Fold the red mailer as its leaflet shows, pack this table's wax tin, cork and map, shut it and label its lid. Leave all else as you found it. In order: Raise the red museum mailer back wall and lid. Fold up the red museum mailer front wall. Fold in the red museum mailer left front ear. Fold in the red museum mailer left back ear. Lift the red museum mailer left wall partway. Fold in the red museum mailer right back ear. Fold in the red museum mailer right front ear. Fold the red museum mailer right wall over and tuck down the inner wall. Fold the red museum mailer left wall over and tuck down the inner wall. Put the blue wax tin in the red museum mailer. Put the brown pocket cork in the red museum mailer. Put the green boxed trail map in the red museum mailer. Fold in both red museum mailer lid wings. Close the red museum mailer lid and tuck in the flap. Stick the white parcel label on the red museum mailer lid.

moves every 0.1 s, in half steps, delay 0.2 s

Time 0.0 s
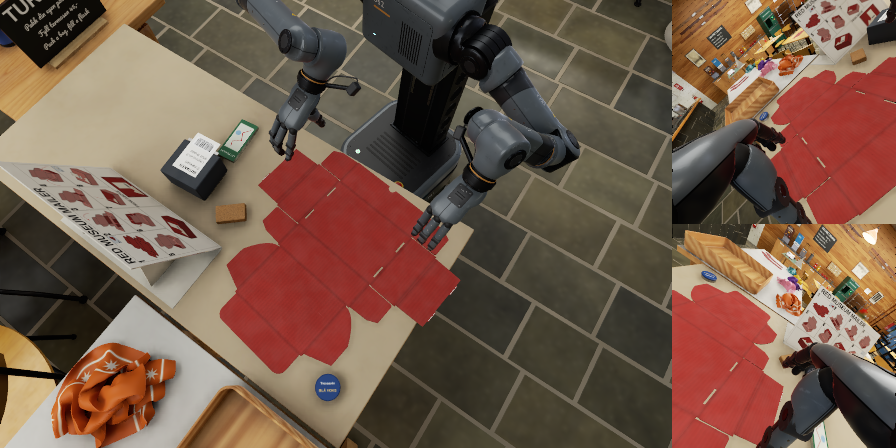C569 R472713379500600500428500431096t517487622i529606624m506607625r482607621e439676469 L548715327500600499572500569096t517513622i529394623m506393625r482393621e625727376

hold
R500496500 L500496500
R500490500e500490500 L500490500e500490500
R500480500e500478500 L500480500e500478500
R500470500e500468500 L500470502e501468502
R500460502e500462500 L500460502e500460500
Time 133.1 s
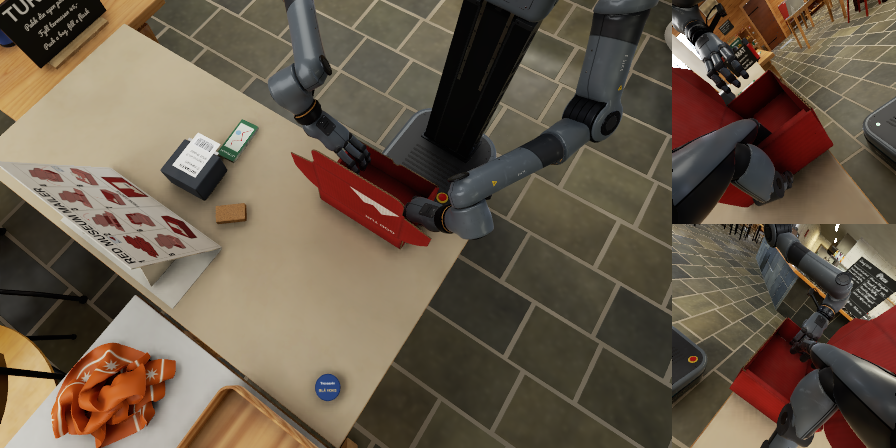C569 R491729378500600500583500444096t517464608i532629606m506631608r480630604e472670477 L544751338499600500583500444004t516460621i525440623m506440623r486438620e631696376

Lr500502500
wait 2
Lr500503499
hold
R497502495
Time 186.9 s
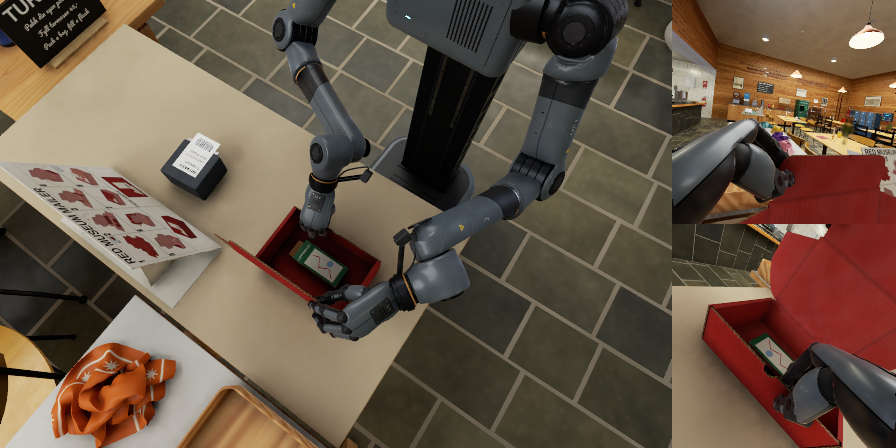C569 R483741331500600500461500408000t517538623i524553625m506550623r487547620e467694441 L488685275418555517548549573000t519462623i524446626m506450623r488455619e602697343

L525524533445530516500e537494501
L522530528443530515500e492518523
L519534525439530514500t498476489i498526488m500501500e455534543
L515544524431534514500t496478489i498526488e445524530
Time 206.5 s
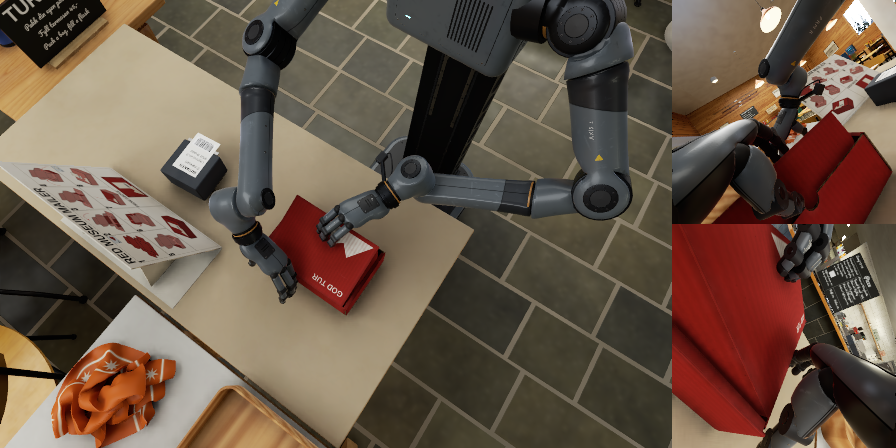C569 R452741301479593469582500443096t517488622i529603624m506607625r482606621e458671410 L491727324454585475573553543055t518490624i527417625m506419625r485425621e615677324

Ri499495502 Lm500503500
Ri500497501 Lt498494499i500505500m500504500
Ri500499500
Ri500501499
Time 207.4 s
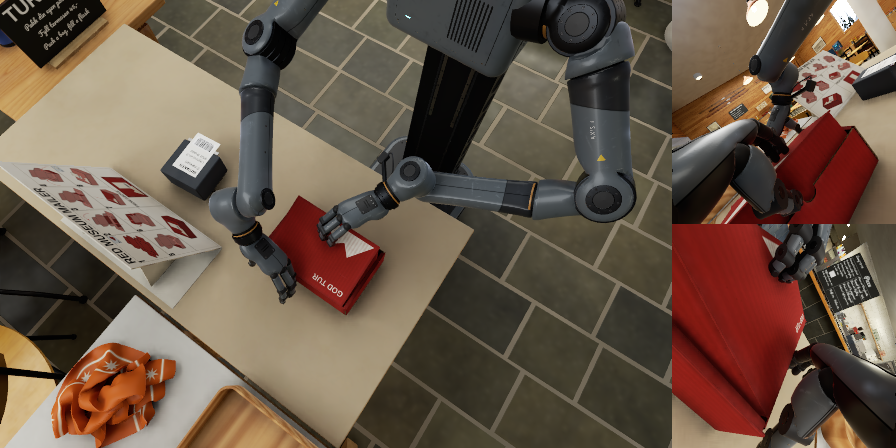C569 R452741301479593469583500443096t517488622i528600625m506607625r482606621e458671410 L492728325458588477577548542052t518486623i527417625m506418624r485424621e614675322

Ri500505499
Ri501508498
hold
hold
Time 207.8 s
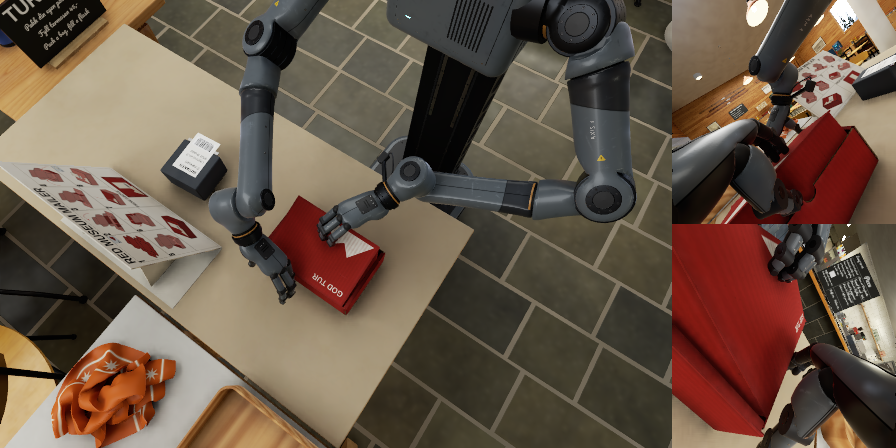C569 R452741300479593469583500444096t517488622i529603625m506607625r482606621e458671409 L492728325458588477577548542052t518486623i527417625m506418624r485424621e614675322

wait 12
L498498500511494482500t498497500i500503500m500502500
L498496501523486462500t500499500i500501500m500501500
L497496503528484453500t501501500i500499500m500499500r500499500e439458463
R498496500 L501500506525486455500t501503500i500497500m500498500r500498500
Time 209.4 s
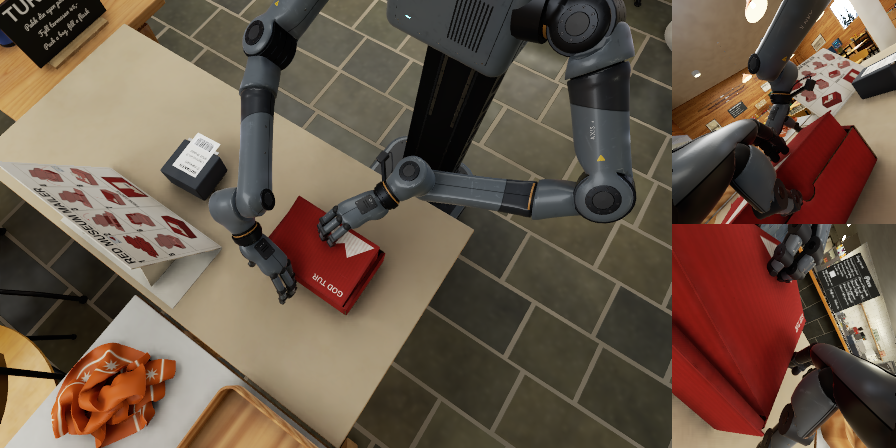C569 R452741300479593469583500444096t517488622i529605624m506607625r482606621e458671410 L492727325470594483580534549050t516484623i527418625m506418625r485424621e610672319

R492470490 L506516510515490471500t500504500i500497500m500498500r500497500
R484440482500502500500t500509502i500497501m500498500r500498500 L511532513i500498500m500499500
R469420499495506497500t500515502i499492501m500492500r501492500 L512532509t500502500i500499500
R455414526489512493500t500517502i499489501m500489500r501489500 L507522504
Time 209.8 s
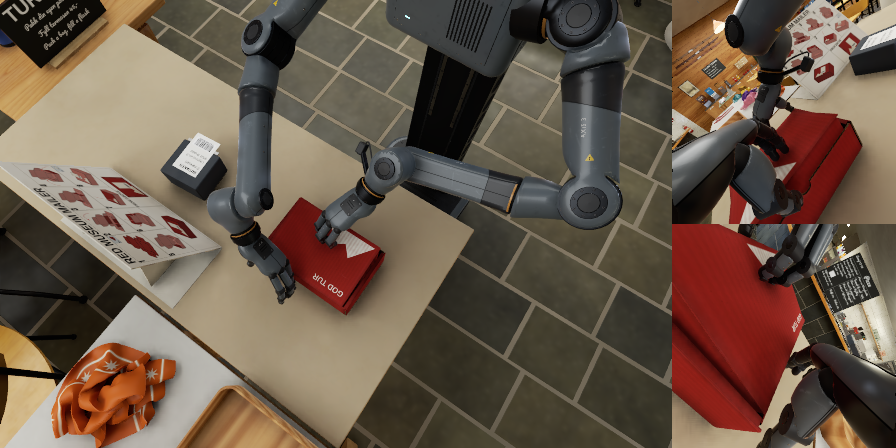C569 R450737299479593469582500443096t517488622i529605624m506607625r482606621e457669409 L493730327492599494581511558056t517487623i527415625m506414625r485422621e602669316

R444416544482520488500t500513500i499490500m500489500r501489500e447488582 L501516502i500501500
R441420550478526482500t500511500m500488500r501489500 L499514504i500502500m500502500
R447438567476528480500t500511500i500494499m500488500r501489500
R455460584474528479500t500514500i499492499m500488500r501489500 L501504502
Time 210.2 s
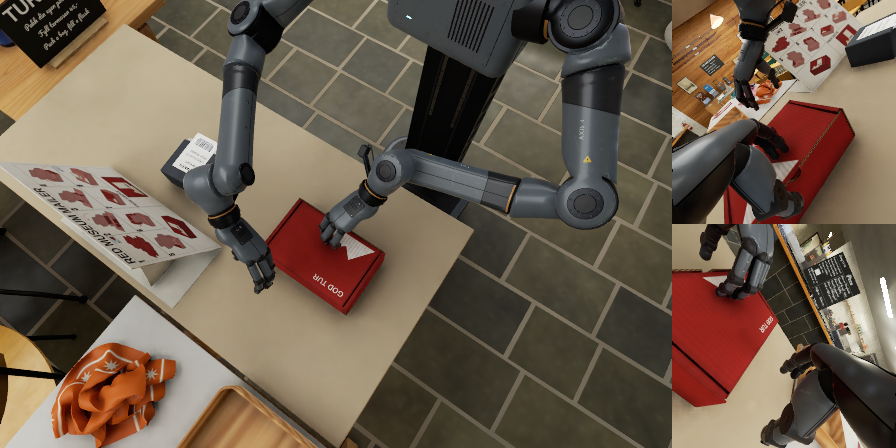C569 R439716306482590461573486433068t517508624i528591625m506593625r483593621e447666425 L494734328491599493581511558058t517488623i527415625m506414624r485421621e603671317

R462484598474528481500t500513500i499491500m500488500r501489500 L501480502m500502501e500484490
R468502607474528481500t500510500i499490500m500488500r501488500 L501454496502502499500t500497500i500503500m500504500r500503500
R471510610474528481500t500508500i499488500m500488500r501488500 L505450462502510499500t500491500i499508500m500507500r501508500
R473512611474530479500t500502500i499488500m500488500r501488500 L515464430503518495500t500488500i499512500m500512500r501512500
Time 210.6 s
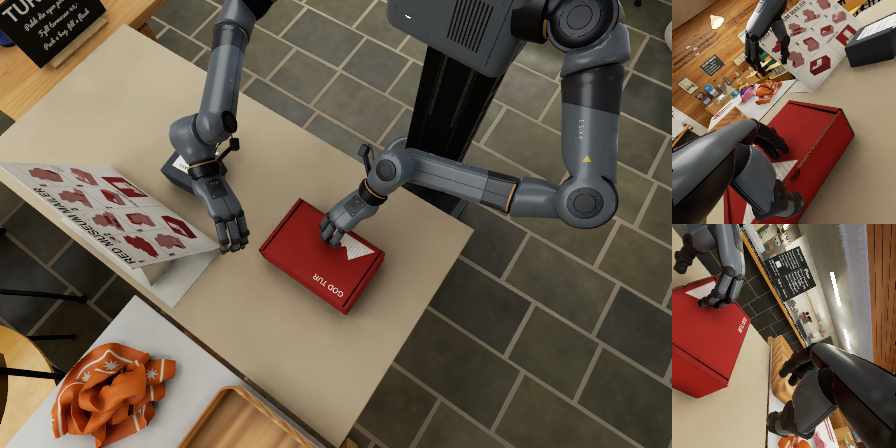C569 R431711326484583447555463425041t517522624i527581625m506578625r485578621e445669453 L495729328492599494581511557056t517488623i527416625m506416625r485421621e603668316

R476514607476530480500t500503500i499489500m500494500r501494500 L520472410503522495500t499489500i499512500m500512500r501512500
R476516607476528482500i499494500m500496500r500495500 L520474408503524495500t500491500i499512500m500512500r501512500
R476514607474528481500t500503499i500498499m500499499 L520476410504524493500t500491500i499512500m500512500
R473514611474530479500t501507498i500497499m500497499 L517476414504522493500t500491500i499512500m500512500r500505500e510424484
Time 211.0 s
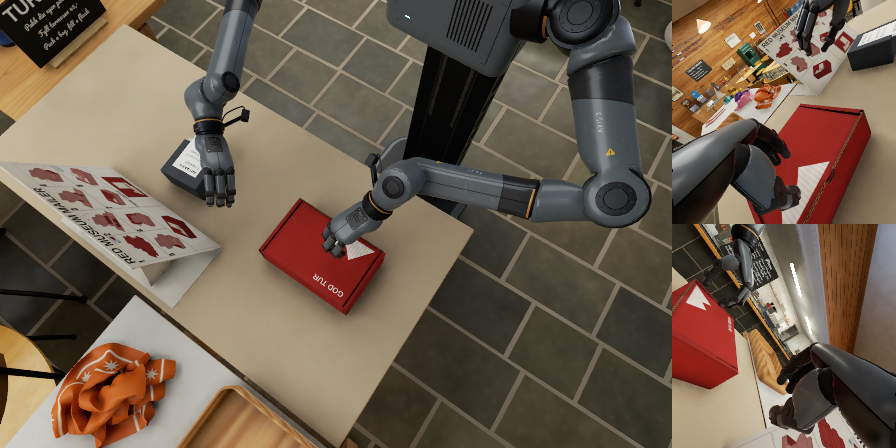C569 R426712346483576437535445424026t517526624i525568625m506568625r486568621e455673478 L498723314495600496588506546032t517477623i526428625m506428625r486434621e610654311

R471516612474530479500t500501500i500499500m500499500 L519474414503522495500t500491500i499506500m500505500r500504500
R473516613474530481500t500499500 L518474418501522494500t500497500i500505500m500505500
R473516611476530482500e621548529 L513486448t500497500m500503500
R475516611476530482500e611536517 L505496481500504498500i500503499m500502499
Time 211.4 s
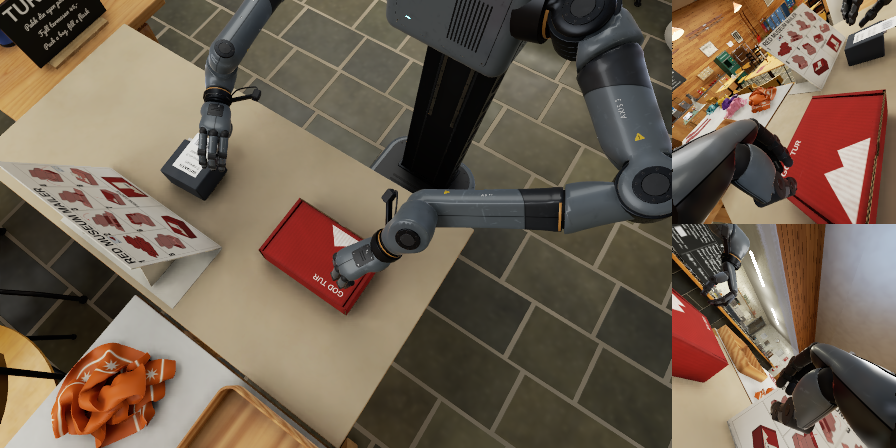C569 R420714372478564426507426434020t517529623i525566625m506566625r486566621e480686492 L502717293499600499596501528010t517466623i525440625m506439625r486442621e610639308

R475516611474530481500e603532506 Lt500494498i500504498m500502499
R475516611474530481500 L500498502500500500500t499500500i500501500m500501500
R474516609481524485500 L500500502t500497499i500501500m500501500
R478514600486516488500 Lt501495499i500502500m500502500
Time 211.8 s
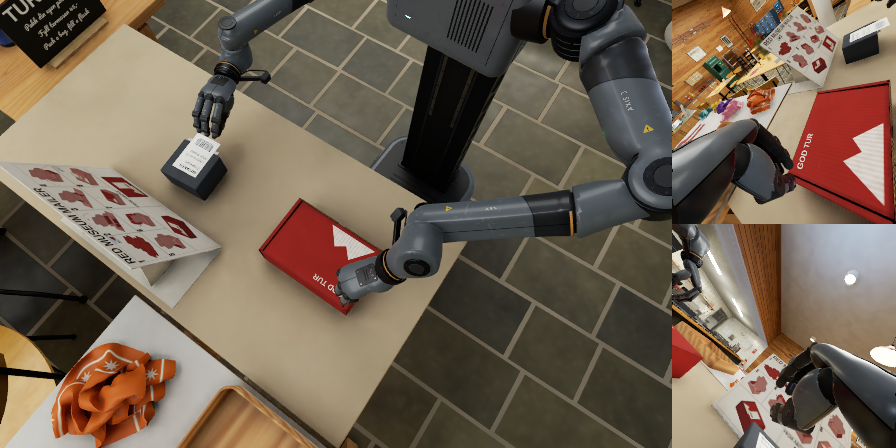C569 R415716392471554421486416447022t517528623i525566625m506566625r486566621e502693494 L503716290500600500596500526003t517463623i524444624m506442624r486442621e610638308

R485508560 Lt500501500i500498500m500500501
R495504521 Lt500502501m500499500
Lm500499500
L500500500
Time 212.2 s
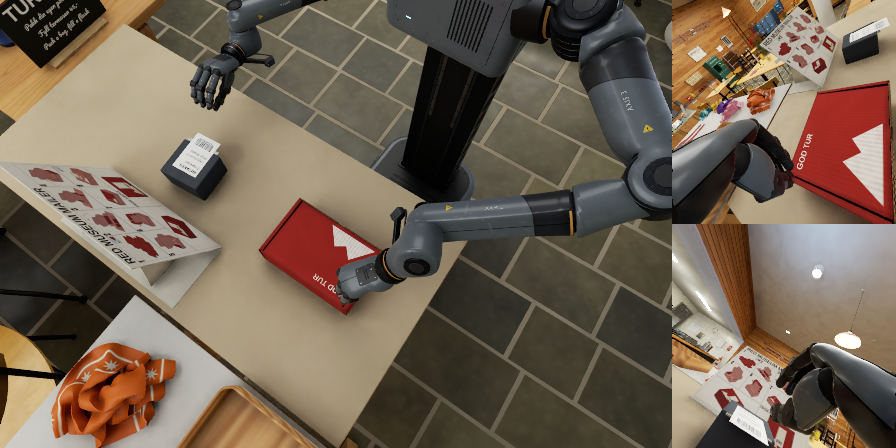C569 R411718409467550420475413457022t517528623i525566625m506566625r486566621e508694494 L503716291500600500596500527001t517461622i524444624m506443625r486442621e610638308

hold
hold
hold
hold
